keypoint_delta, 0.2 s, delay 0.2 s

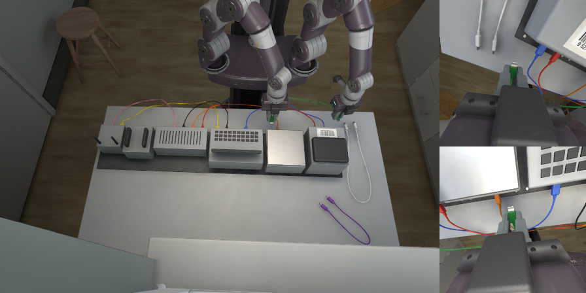R 188 1055 599, 1 99 -11, -100 1 2, 15. L 454 1057 607, 0 100 0, -98 0 -19, 15. Base. Camera 1139, -2 91 41, 100 2 0

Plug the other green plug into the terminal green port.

R443521495489501499503500500 L412500498508500506492500495 B500500500
